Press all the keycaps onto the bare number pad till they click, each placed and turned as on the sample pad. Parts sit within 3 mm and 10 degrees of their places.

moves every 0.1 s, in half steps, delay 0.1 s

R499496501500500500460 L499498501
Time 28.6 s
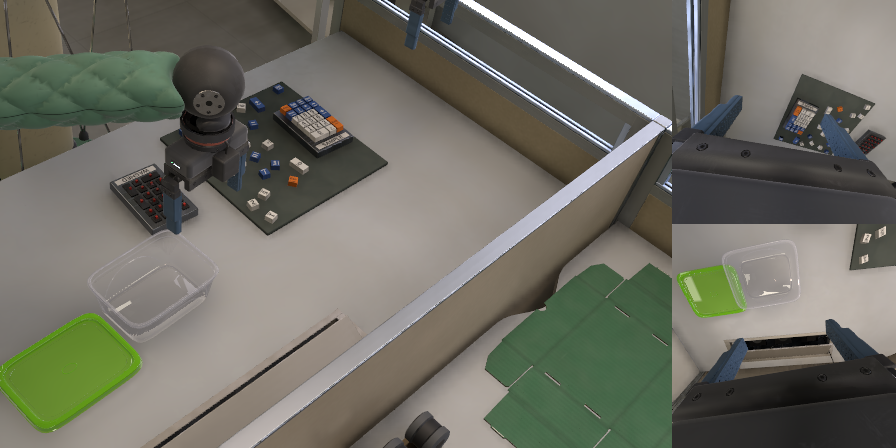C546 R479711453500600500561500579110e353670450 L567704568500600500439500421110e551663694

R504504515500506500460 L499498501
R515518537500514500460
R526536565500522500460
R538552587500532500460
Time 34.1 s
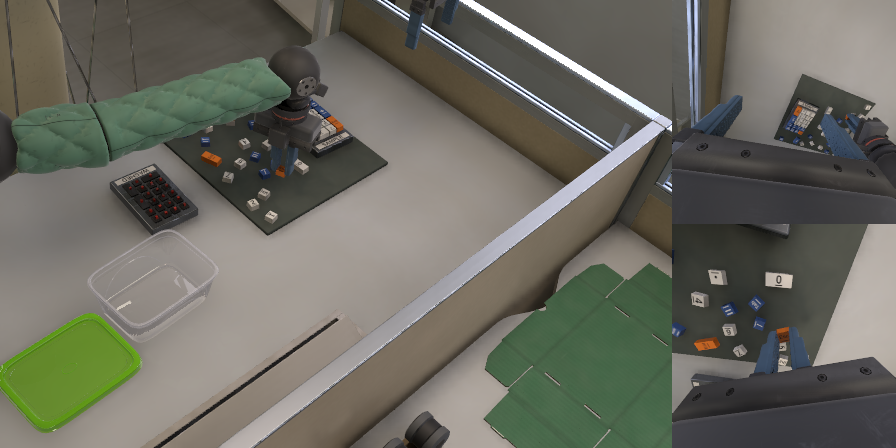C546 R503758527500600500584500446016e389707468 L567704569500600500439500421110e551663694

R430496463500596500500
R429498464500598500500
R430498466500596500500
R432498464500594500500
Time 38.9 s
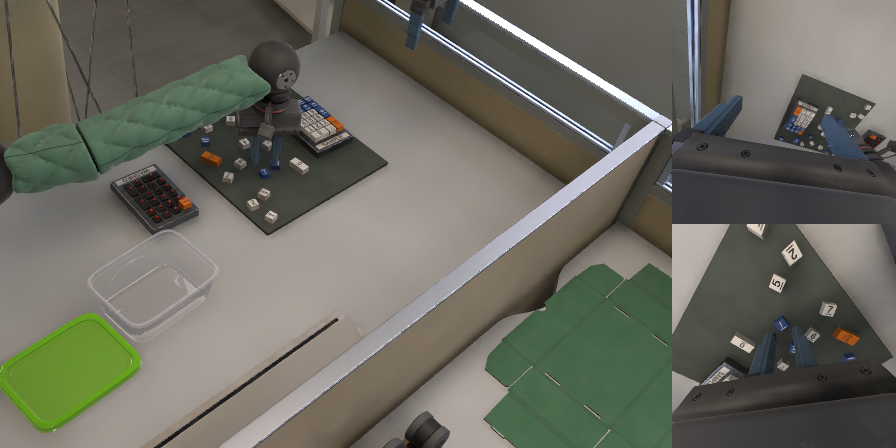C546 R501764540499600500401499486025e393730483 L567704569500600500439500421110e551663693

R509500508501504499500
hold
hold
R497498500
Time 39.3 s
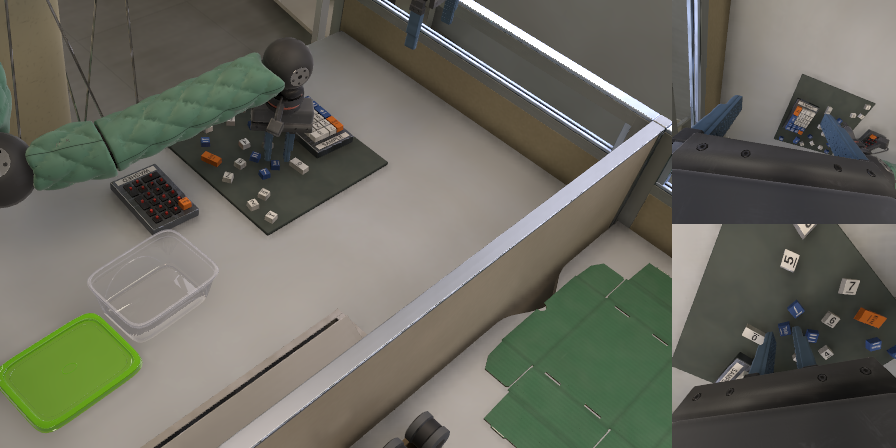C546 R504765542500600500400500490025e394731484 L567704569500600500439500421110e551663693

hold
R496498499
R496498499
hold
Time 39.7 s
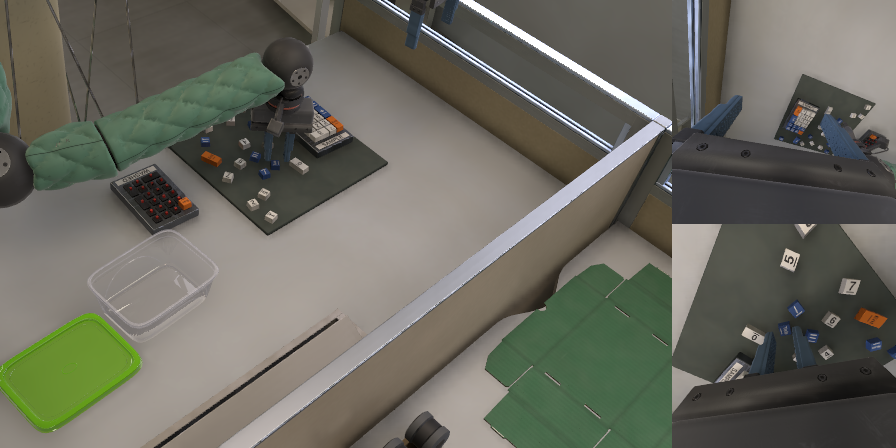C546 R504765542500600500401500490025e394731484 L567704569500600500439500421110e551663694

hold
R496512499
R496524499500498500495
R496518499
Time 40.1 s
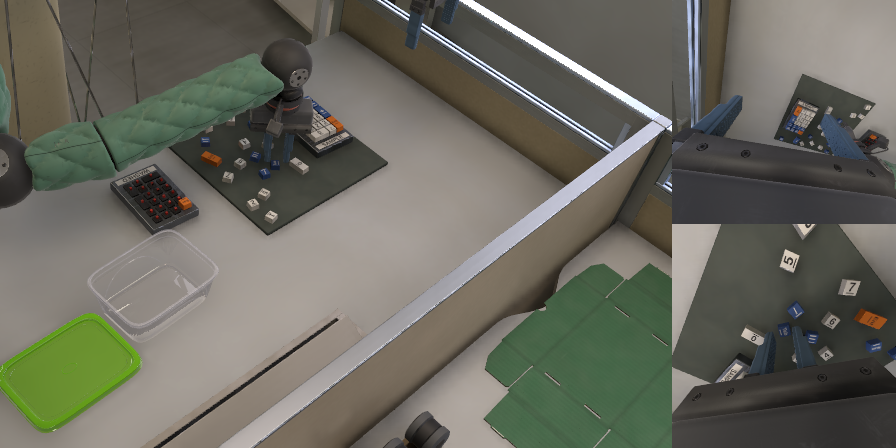C546 R504767542500600500401500490025e393732484 L567704569500600500439500421110e551663693

hold
R499496499499500499495
hold
R499498499500500500495
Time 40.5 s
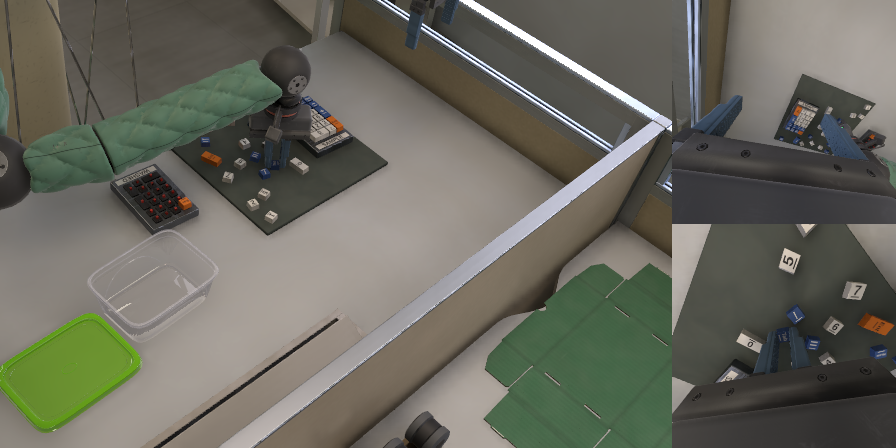C546 R504768542500600500401500489016e393732484 L567704569500600500439500421110e551663693

hold
R497498500500500500495
R497498500
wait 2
R496484499500498500500
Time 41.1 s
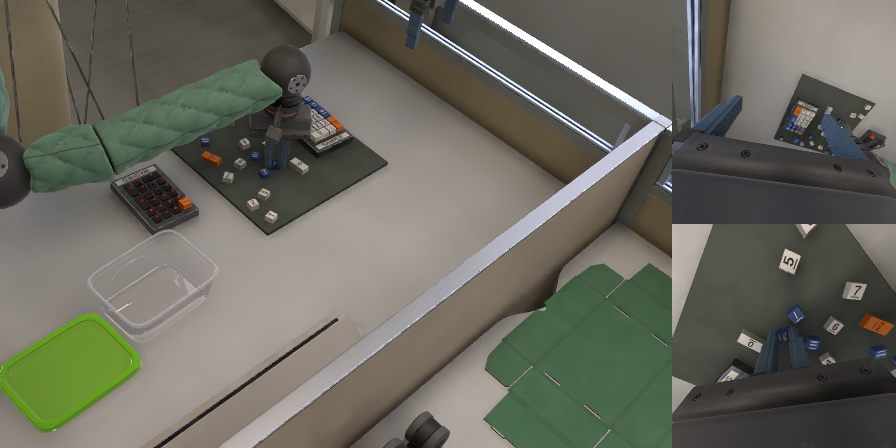C546 R504768542500600500401500489016e393732484 L567704569500600500439500421110e551663693

R493468496500492500500
R476456479501466499500
R454456461500436500500
R441470449500420500500
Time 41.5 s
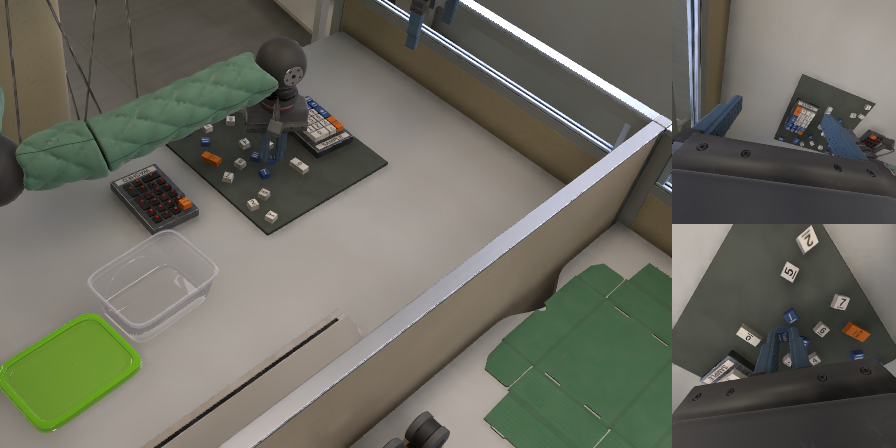C546 R500762539500600500404500472016e392729481 L567704569500600500439500421110e551663693

R437486444501412501500
R438496446501410501500
R438498446500410500500
R437498444500410500500
